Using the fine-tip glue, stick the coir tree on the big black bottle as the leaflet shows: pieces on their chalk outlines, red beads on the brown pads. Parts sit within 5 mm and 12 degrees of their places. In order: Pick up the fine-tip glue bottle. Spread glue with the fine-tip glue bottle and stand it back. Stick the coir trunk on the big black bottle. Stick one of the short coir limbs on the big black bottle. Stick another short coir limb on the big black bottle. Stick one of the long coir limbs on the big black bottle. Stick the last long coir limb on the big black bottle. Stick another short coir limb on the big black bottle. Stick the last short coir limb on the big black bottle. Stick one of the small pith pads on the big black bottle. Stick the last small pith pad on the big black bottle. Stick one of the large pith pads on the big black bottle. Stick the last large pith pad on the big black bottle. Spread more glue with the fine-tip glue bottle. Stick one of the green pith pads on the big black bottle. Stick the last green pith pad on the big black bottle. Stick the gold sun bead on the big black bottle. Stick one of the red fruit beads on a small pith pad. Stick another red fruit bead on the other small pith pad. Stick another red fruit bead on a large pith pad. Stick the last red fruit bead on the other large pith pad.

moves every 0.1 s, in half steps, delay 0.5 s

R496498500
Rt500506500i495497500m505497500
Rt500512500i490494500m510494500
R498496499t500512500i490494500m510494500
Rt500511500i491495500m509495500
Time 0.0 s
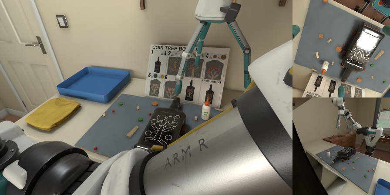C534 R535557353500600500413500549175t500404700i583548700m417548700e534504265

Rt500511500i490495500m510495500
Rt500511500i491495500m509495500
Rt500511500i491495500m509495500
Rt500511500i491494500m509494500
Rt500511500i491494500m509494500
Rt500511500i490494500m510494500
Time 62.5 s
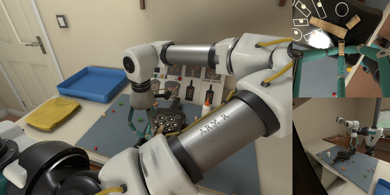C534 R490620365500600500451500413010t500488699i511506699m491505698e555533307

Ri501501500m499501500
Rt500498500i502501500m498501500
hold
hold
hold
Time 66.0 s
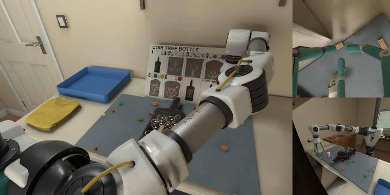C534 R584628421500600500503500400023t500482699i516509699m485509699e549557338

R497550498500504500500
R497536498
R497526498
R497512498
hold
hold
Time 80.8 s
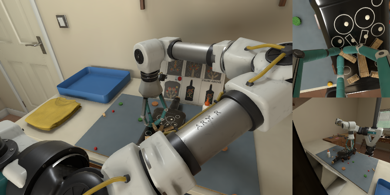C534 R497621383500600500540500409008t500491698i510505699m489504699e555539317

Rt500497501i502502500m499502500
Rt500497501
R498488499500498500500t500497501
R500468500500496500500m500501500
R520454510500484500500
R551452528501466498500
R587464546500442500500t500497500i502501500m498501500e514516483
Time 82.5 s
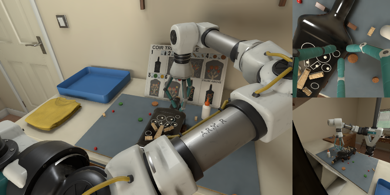C534 R529614400499600500595501470024t500482699i516509700m484509700e558545315

R507524504
R502508501
hold
hold
hold
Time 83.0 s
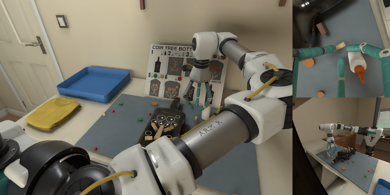C534 R548626410499600500598501522024t500482699i516509700m484509700e558553321

R496518500
R495540497501504498500
R495552497
R497548498
R496536500
R498526499
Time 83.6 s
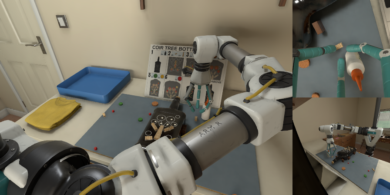C534 R549628410500600500597500524024t500482699i516509700m484509700e558554321

R498514499
hold
hold
Rt500502500i498499500m502499500
Rt500504500i496498500m504498500
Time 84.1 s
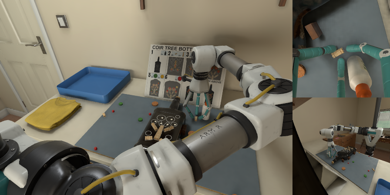C534 R549639410501600500598499522024t500482699i516509700m484509700e559559321

hold
Rt500504500i496498500m504498500
Rt500504500i496498500m504498500
Rt500499500i499500500m501500500
Rt500503499i495497498m506496498
Rt500504498i495497497m507496497
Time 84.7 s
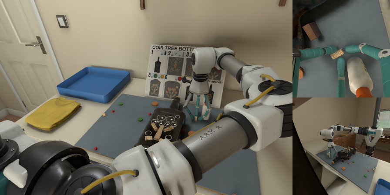C534 R549639410501600500598499522017t500485699i513508699m487507699e559559321

Ri495497498m506496498
hold
Ri498499500m503496499
Rt500504499i497498499m504496498
Rm504496499
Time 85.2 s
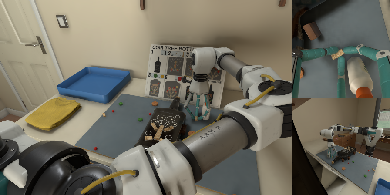C534 R549639410501600500598499522010t500487699i509505698m490506699e559559321

hold
Ri498499499m503496499
R496490500i497498499m504495498
R496476500
R489448495500498500500i498499500m503496499
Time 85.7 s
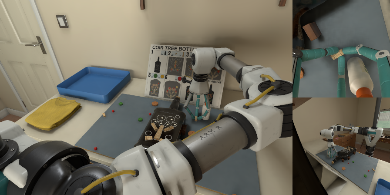C534 R549639410501600500598499522010t500487698i508505698m490506698e559559321

R474418488500494500500t500503499i499499500m502497499
R456392477500490500500e497456482
R434380465500484500500m502496499e495444478
R416378456500480500500
R404384450500478500500
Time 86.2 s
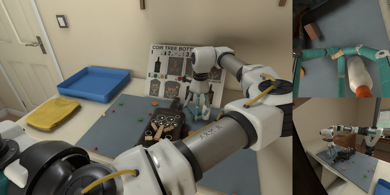C534 R548638410501600500598499522010t500487699i508505698m490506699e559559321

R392394446497476501500
R386408441497476501500t500504499i498498499m504496498
R381432438497476501500i497498499m505495498
R379466437499478502500e494476491
R396514443499482502500
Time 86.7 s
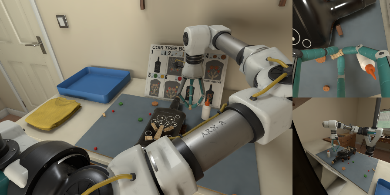C534 R537615404501600501595499532010t500487699i509505699m489506699e558549317

R420558458499486502500t500505499
R451580473499490502500
R474576488t500503500i500499500m503496499
R487552494t500503499
R495526497
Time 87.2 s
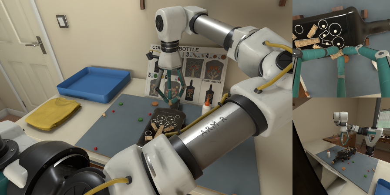C534 R511601390501600501587499549010t500487699i508504698m490506699e556540314

R497508498
hold
hold
R497512501500496500500
R497524501500492500500
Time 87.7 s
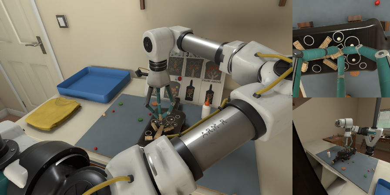C534 R505615387500600500585500552010t500487699i509504699m489506699e557545316

R497530501
R497526501
R497518501
R497514501
hold
Rt500503499i499500500m502497499
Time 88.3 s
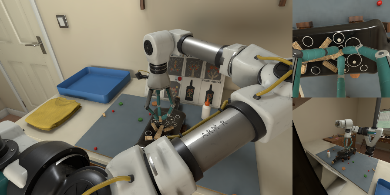C534 R505617387500600500584500554010t500487699i509504699m489506699e558546316

Rt500501500i499500500m501499500
Rt500499500i501500500m499500500
R498498499t500498500i501500500m499501500
Rt500498500i502501500m498501500
Rt500498500m498501500
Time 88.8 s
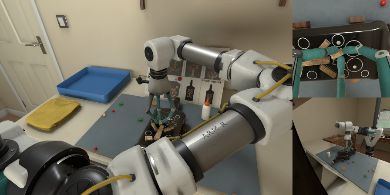C534 R505621387500600500583500555010t500487699i509504699m490506699e558548316

hold
R496498500m498501501
Rt500499500
R496488500m498501501e498494499
R494472501498498499500t500501500e497486498
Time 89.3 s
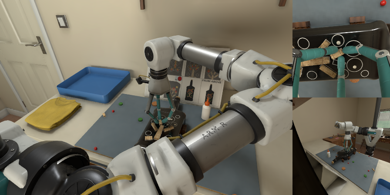C534 R505621387500600500583500555013t500485699i510505699m488506699e558548316

R475462513500496500500i502501500e486478517
R443464530500494500500i503502501
R408478551500490500500t500497501i504503501m498501500
R380496566500484500500
R363510577500480500500i502502500e424490620
R357520580501476498500
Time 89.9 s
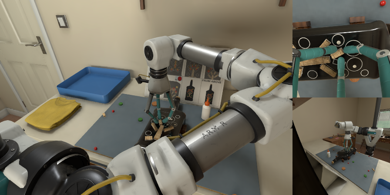C534 R505620387500600500583500555017t500484699i511506699m486508700e558547316

R357524580501474498500
R356528577502474501500
R358530578502474501500e394518603
R358532578502476501500
R362532576502478501500
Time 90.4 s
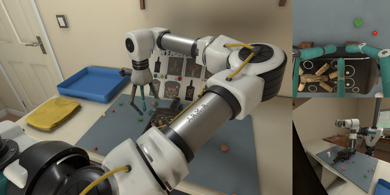C534 R483617400500600499577500564023t500482700i515509700m484509700e543542340

R370534569502482501500
R391528559502486501500
R417520544
R447512528503496499500
hold
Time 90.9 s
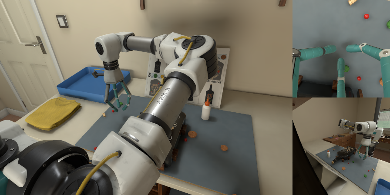C534 R453623417501600499564500577023t500482700i515509700m484509700e518546363

hold
R497498501502500501500
R498498499
hold
hold
